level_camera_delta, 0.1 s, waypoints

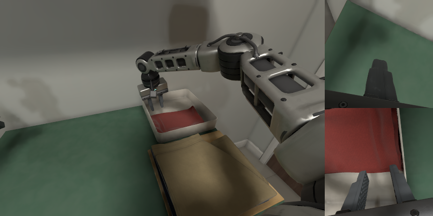R -25 368 528, 13 98 15, -92 18 -34, 34. L -533 318 350, -16 83 53, 87 -14 47, 0. Base. Head -31 36. Camera 1244, 0 58 81, 100 0 0

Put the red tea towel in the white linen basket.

R501491514504501506513 L500500500499500501503 B500500501 E502501
